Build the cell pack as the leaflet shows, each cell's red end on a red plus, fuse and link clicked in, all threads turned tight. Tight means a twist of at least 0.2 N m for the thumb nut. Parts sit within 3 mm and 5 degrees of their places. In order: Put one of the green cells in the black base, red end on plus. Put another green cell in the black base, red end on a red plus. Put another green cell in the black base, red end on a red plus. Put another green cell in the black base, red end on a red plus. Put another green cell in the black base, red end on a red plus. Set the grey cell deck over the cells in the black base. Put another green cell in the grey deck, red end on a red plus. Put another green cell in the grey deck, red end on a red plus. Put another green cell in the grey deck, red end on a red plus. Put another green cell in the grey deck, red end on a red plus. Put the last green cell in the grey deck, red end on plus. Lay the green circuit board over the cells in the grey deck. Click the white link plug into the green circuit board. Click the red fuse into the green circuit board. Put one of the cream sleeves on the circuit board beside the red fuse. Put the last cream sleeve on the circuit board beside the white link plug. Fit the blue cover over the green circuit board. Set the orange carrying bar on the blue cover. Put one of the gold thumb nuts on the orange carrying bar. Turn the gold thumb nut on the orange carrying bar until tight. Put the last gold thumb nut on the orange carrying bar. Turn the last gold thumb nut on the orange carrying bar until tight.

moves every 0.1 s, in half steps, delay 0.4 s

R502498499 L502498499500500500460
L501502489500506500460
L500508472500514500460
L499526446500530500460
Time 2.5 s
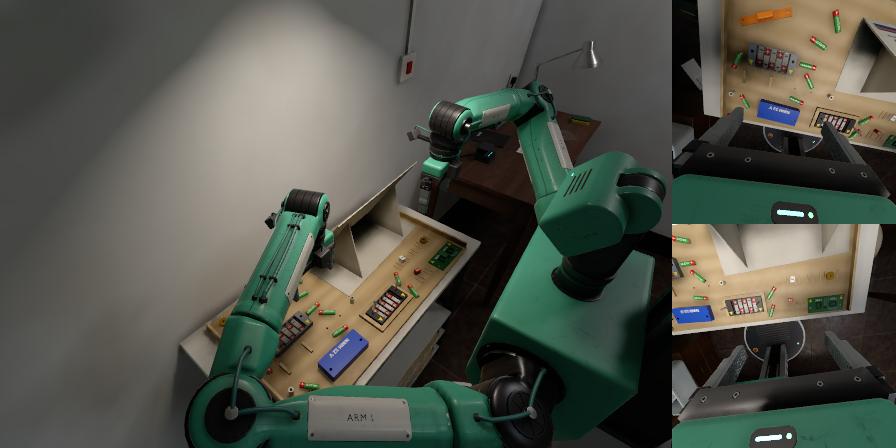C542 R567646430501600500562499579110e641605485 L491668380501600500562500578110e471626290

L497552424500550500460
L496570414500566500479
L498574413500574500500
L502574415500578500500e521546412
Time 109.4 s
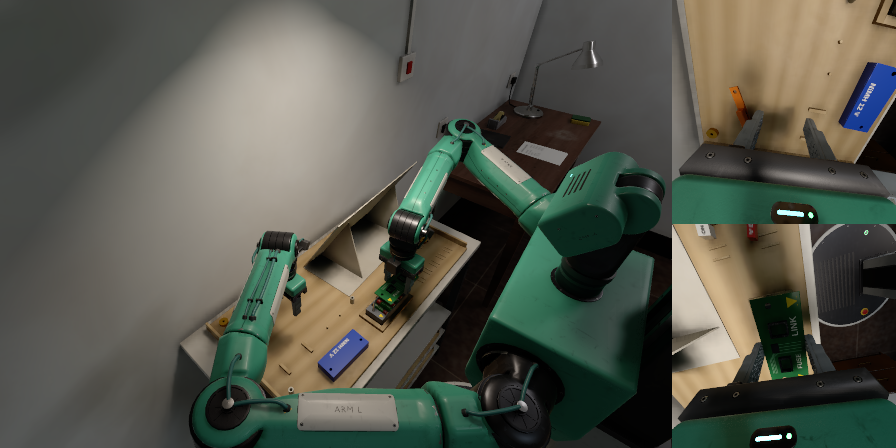C542 R546703405501600500574499433057e597629482 L473701387500600500575500433057e468640295

hold
hold
R504500502
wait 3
R492502496
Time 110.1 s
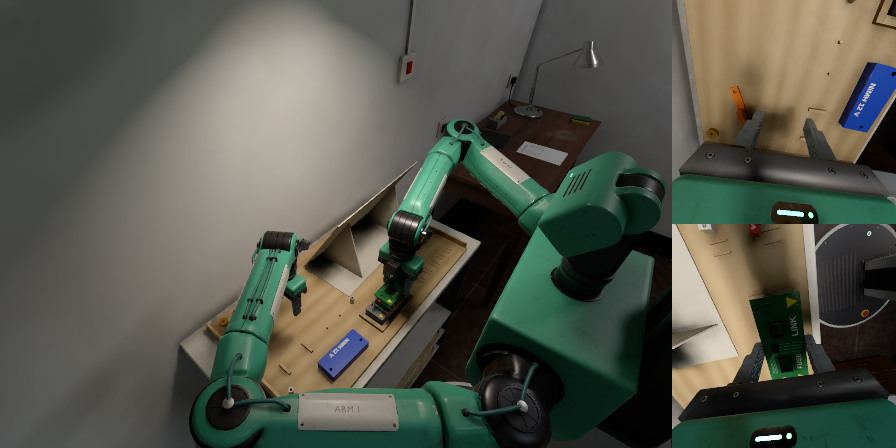C542 R546703405500600500575500434057e596630481 L473701387500600500575500433057e468640294

R482506494
R478508492
R479508494
R489506496
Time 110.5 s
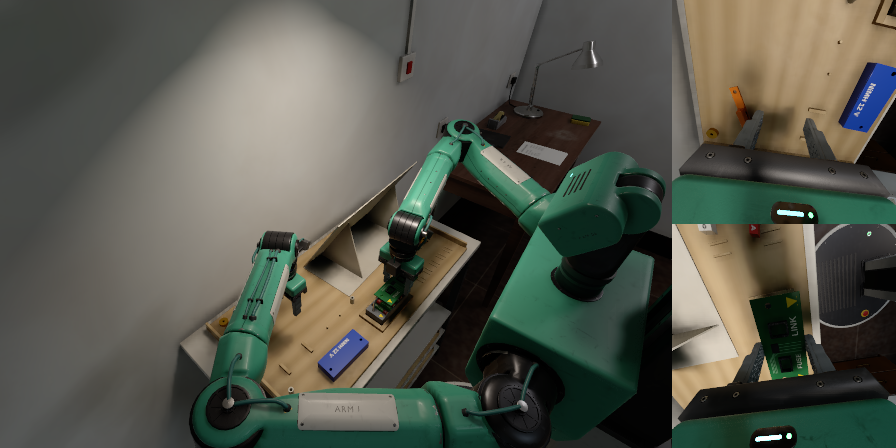C542 R546704405500600500575500434057e596630482 L473701387500600500575500433057e468640295

R499504498498500501500
R503504500
R503504500
R503504500
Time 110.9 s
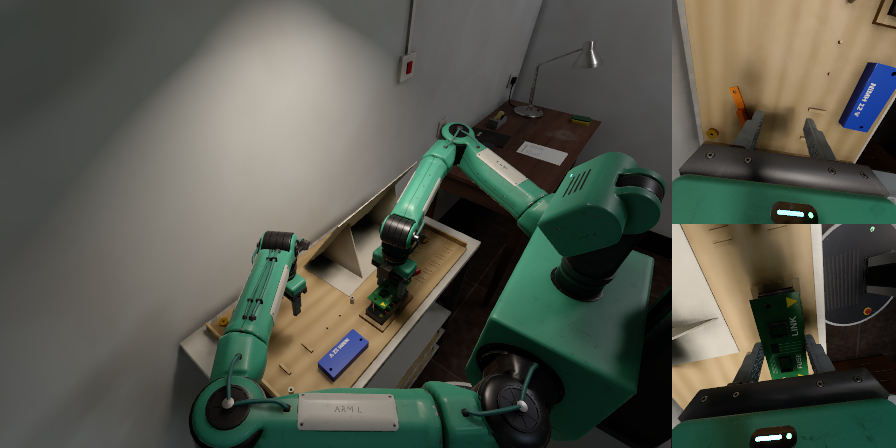C542 R541706404501600500575500434057e593631480 L473701387500600500575500433057e468640295

R502504499
hold
R503500500
hold
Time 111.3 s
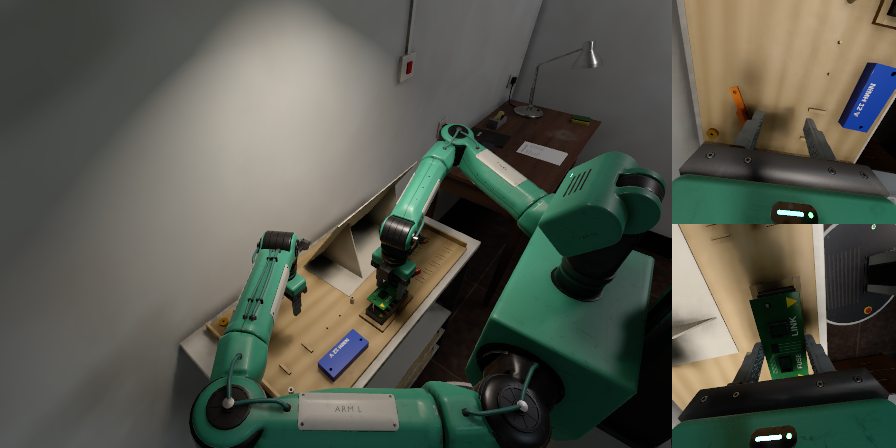C542 R541707404500600499575500434057e592632480 L473701387500600500575500433057e468640295

hold
R502500499
R502504499
R503508500
R503510500
hold
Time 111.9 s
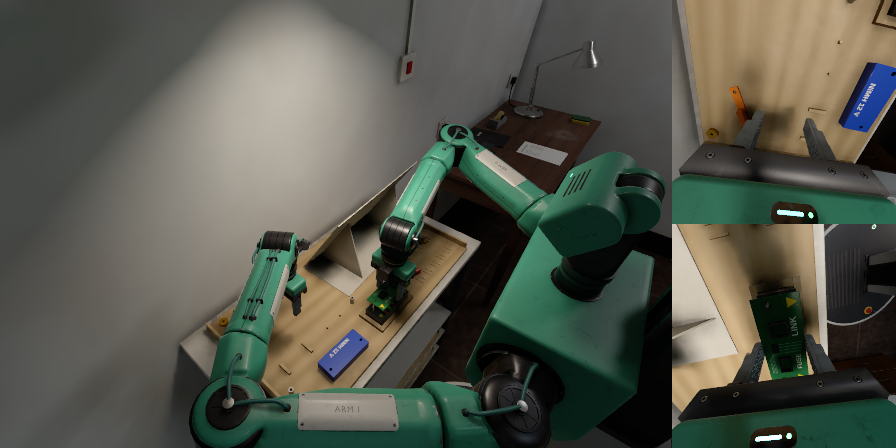C542 R541707404500600499575500434057e592633480 L473701387500600500575500433057e468640294

hold
hold
R500502500498498501500
R500500503497496503500
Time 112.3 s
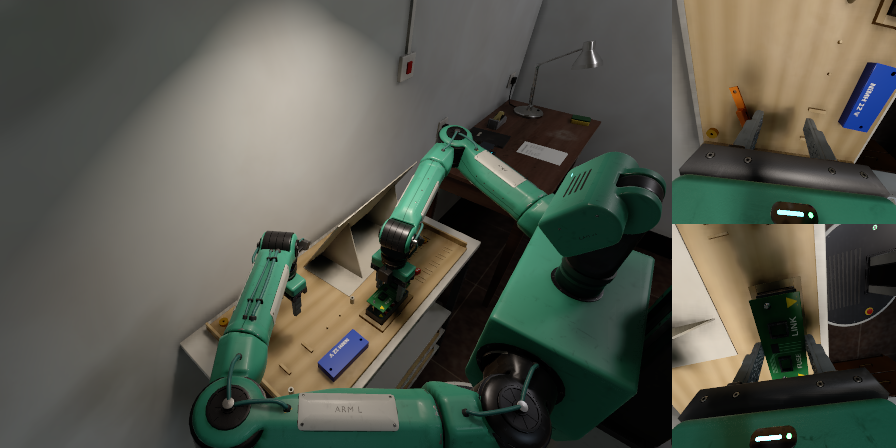C542 R541709404500600500575500434057e592633480 L473701387500600500575500433057e468640295

R501500502497498503500
R506498501498504501500
R505498496500506500500
R502498496500506500500
R500498497500500500500
